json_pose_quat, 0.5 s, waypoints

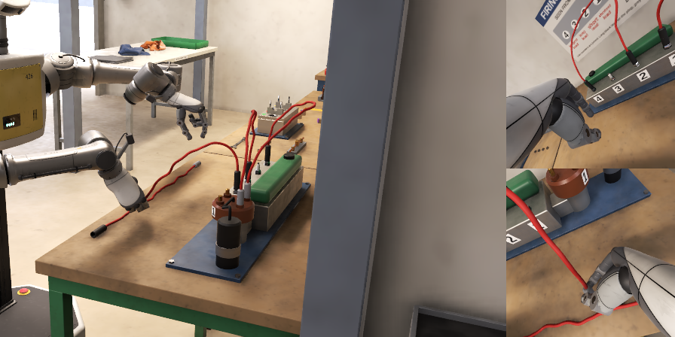R 615 -88 51, -14 78 -61, 73 -34 -59, 3, tips 16 36 133, 18 62 135, 7 48 69, -11 45 61. L 623 230 175, 16 17 -97, -92 -33 -21, 14, tips 15 -29 134, 16 -72 135, 7 -47 80, -11 -44 71. Base. Camera 1415 -1452 673, -31 90 -31, 94 35 6
{"right": {"position": [0.615, -0.088, 0.051], "rotation": [0.423, -0.811, -0.387, -0.118], "gripper": 0.003, "thumb": [0.016, 0.036, 0.133], "index": [0.018, 0.062, 0.135], "middle": [0.007, 0.048, 0.069], "ring": [-0.011, 0.045, 0.061]}, "left": {"position": [0.623, 0.230, 0.175], "rotation": [0.115, -0.815, 0.568, -0.019], "gripper": 0.014, "thumb": [0.015, -0.029, 0.134], "index": [0.016, -0.072, 0.135], "middle": [0.007, -0.047, 0.080], "ring": [-0.011, -0.044, 0.071]}, "base": [0.000, 0.000, 0.000]}

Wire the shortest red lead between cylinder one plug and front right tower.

{"right": {"position": [0.670, -0.127, 0.140], "rotation": [0.364, -0.797, -0.427, -0.222], "gripper": 0.000, "thumb": [0.021, 0.073, 0.115], "index": [0.025, 0.026, 0.114], "middle": [0.007, 0.048, 0.068], "ring": [-0.011, 0.046, 0.060]}, "left": {"index": [0.016, -0.072, 0.136], "middle": [0.007, -0.047, 0.079]}}
